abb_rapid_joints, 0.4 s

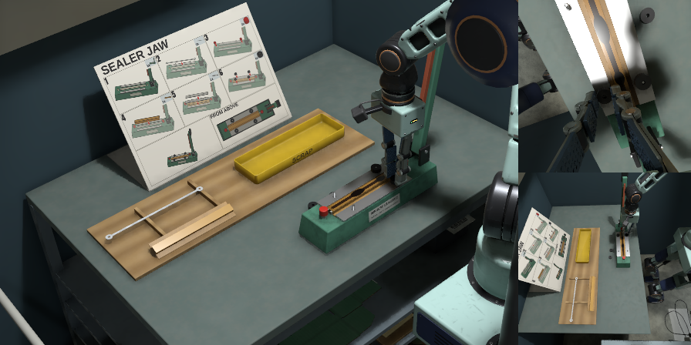R joints 63 27 56 123 -33 45 -71, 405 -107 93, 0 0 -100, 100 -9 0, 21. Torso joints 372. Base. Camera -523 875 1151, 65 -45 -61, -61 -79 -8
MoveAbsJ [63.3,27.5,56.1,123.2,-32.9,45.5,-70.7], vmax, fine, tool0;
g_MoveTo 20.6;
Set_torso [372.0];
Set_base [0.0,0.0,0.0];

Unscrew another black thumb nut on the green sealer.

MoveAbsJ [52.6,22.5,42.6,123.0,-23.0,42.5,-28.8], vmax, fine, tool0;
g_MoveTo 35.6;
Set_base [-0.2,-0.2,0.0];
